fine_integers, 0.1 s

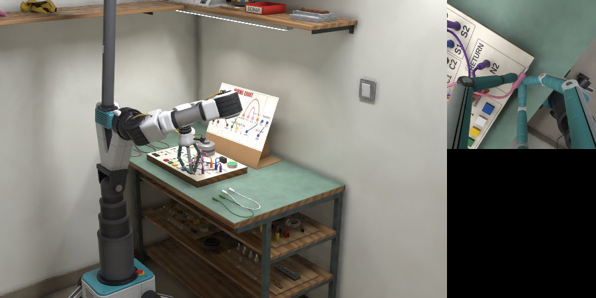R 343 -141 889, 14 0 -99, -99 -1 -14, 7, tips 0 -14 199, 4 6 198, -6 5 198. Base. Camera -1109 -2290 1935, 57 75 -34, 79 -61 0
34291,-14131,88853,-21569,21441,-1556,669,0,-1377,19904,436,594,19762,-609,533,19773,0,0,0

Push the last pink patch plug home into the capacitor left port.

34119,-14006,87676,-22291,21187,-2149,49,0,-324,19518,134,-105,19562,-31,-25,19527,-12,4,0
